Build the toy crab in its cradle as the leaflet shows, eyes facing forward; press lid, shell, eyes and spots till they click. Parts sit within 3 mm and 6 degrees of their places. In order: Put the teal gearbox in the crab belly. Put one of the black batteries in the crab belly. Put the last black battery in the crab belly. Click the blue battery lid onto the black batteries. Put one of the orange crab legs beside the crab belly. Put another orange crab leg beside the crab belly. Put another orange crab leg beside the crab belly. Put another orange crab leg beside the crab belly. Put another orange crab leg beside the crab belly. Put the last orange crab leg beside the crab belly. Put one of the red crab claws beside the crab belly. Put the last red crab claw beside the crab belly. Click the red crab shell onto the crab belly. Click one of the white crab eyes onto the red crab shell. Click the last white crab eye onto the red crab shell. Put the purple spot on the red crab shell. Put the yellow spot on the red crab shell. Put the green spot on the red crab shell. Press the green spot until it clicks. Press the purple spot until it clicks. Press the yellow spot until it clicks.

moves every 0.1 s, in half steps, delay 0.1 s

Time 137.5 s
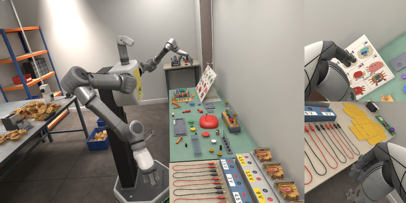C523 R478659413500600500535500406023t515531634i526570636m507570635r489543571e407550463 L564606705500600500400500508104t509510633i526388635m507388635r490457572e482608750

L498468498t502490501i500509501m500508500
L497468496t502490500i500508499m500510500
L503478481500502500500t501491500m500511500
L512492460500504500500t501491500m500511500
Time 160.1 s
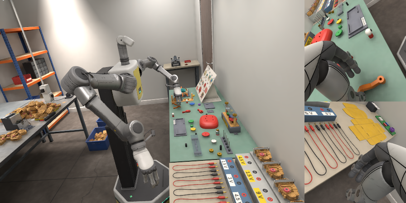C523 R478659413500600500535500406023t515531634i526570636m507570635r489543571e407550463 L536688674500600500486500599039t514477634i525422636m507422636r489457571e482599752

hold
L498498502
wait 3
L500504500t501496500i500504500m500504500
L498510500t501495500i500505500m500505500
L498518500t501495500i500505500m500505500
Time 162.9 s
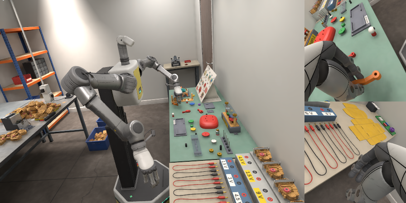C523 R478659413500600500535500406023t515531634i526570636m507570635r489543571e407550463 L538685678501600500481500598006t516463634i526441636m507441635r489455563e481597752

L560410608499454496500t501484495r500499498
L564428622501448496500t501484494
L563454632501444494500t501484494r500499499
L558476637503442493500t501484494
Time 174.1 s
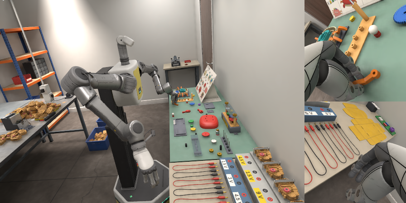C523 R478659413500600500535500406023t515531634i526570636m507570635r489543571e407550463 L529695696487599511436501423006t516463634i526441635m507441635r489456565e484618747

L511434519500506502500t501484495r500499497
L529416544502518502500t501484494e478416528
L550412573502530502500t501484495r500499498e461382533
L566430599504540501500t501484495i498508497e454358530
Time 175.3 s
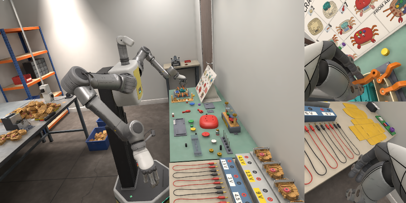C523 R478659413500600500535500406023t515531634i526570636m507570635r489543571e407550463 L561673751499596527401502489006t516463634i526441635m507441635r488454560e469572754

L531502631505550495500t501484495
L526508625505548495500t501484495
L519518619506544497500t501484495
L513534593504534497500t501484495
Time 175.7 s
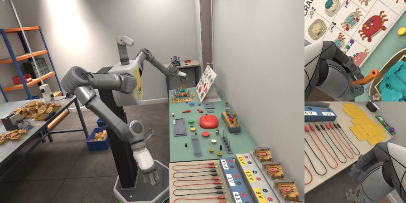C523 R478659413500600500535500406023t515531634i526570636m507570635r489543571e407550463 L569675779512595529404504527006t516463634i526441635m507441635r488454560e469580755

L508550564502522498500t501484494
L503550532502512498500t501484494
L502532510t501484494
L498514500t501484495
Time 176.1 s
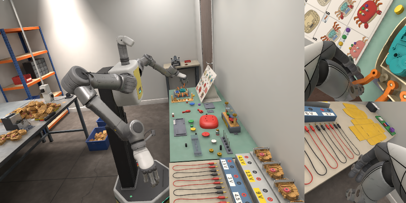C523 R478659414500600500535500406023t515531634i526570636m507570635r489543571e407550463 L570683788516595528408505538006t516463634i526441635m507441635r488454560e472592755

L498502498t501484495
Lt501484495
Lt501484495
Lt501484495
Lt501484495
Lt501484495
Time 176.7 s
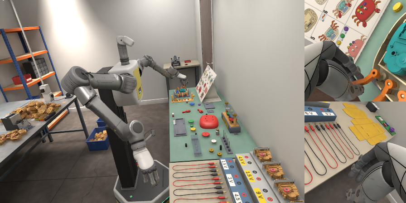C523 R478659414500600500535500406023t515531634i526570636m507570635r489543571e407550463 L570684788516594528407505538006t516463634i526441635m507441635r488454560e472594755

L498496498t501484495
Lt501484495
Lt501484494
Lt501484494
Lt500484495
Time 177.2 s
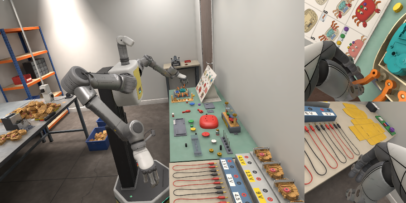C523 R478659414500600500535500406023t515531634i526570636m507570635r489543571e407550463 L570684788516594528407505538006t516463634i526441635m507441635r488454560e472594755

L500500498500500502500t500484495
L500502498501500504500t500484495
L502502498501498506500t500484495
L500504500t500484495
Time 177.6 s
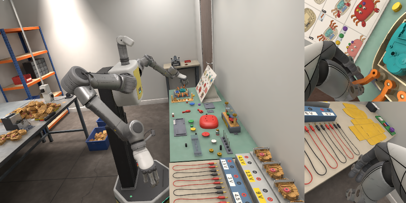C523 R478659414500600500535500406023t515531634i526570636m507570635r489543571e407550463 L571685788515595529407503538006t516463634i526441635m507441635r488454560e473593754

L498506500t500484495
L496506499t500484494
L496504501498500500500t500484494
L500502502494500503500t500484494
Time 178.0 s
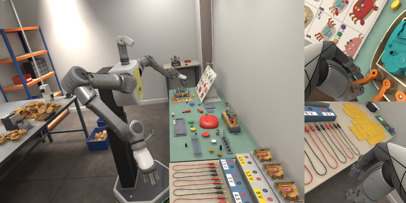C523 R478659414500600500535500406023t515531634i526570636m507570635r489543571e407550463 L570686788513595528407502537006t516463634i526441635m507441635r488454560e475594754

L504504501492500503500t500484495
L503506504490500504500t500484495
L499510504488500504500t500484495
L499510504487500506500t500484495
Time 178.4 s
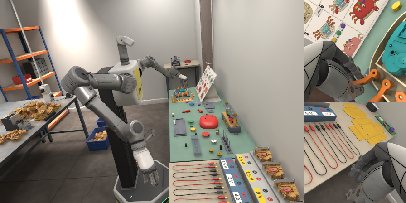C523 R478659413500600500535500406023t515531634i526570636m507570635r489543571e407550463 L571688788511597523407501537006t516463634i526441635m507441635r488454560e477596753

L501508504489500506500t500484495
L500508502490500504500t500484495
L498506500t500484495
L498502500498500500500t500484494i499507497
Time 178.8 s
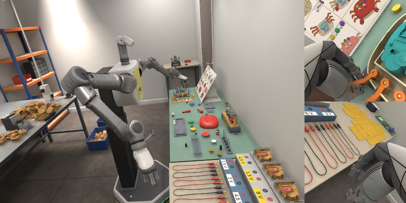C523 R478659414500600500535500406023t515531634i526570636m507570635r489543571e407550463 L571690789507599515407501537006t516463634i526441635m507441635r488454560e481600752

Lt500484494
Lt500484495
Lt500484495
L498496498t500484495
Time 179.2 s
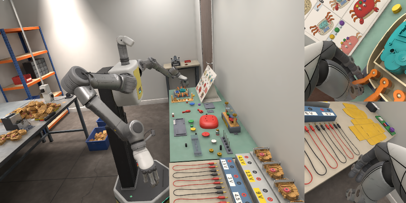C523 R478659414500600500535500406023t515531634i526570636m507570635r489543571e407550463 L571691789507599515407501537006t516463634i526441635m507441635r488454560e482601752

Lt500487496i498506498m499507497
L498498498t500494499i499503500m499503499
L498500500t500501500i500499500m500499500
hold
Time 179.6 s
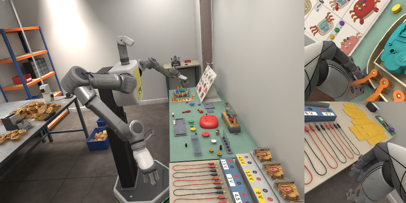C523 R478659414500600500535500406023t515531634i526570636m507570635r489543571e407550463 L571690789507599515407501537007t516464634i526441636m507440635r488454560e482600752

Li500499499
L498494498t500500499i500499500m500499500
L498492498t500502500i500498500m500498500
L498482500t499506500i500493500m500492500r500501502
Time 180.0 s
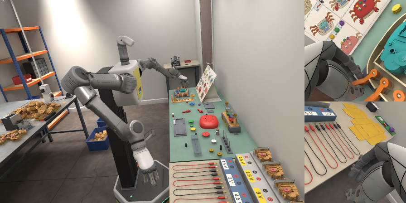C523 R478659414500600500535500406023t515531634i526570636m507570635r489543571e407550463 L571690789507599515407501537011t516465634i526438635m507438635r488454560e482600752

L500472498t498509500i500489500m500488500r500501506
L499456494500502500500t498511500i500487500m500487500r501503507
L498442486498506500500t498511500i499488500m499488500r501502507
L499426458498520500500t498511500i499488500m499489500r501501505
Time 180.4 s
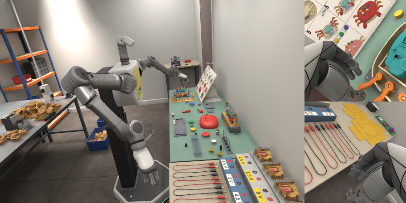C523 R478659414500600500535500406023t515531634i526570636m507570635r489543571e407550463 L571682787507599515408501538037t514477634i526424635m507424635r489457568e480593753

L502414425498534500500t498511500i500489500m500489500
L504426394496548503500i500491500m500492500r500500502
L504450374495560505500t499503500m500495500
L507476365495564505500
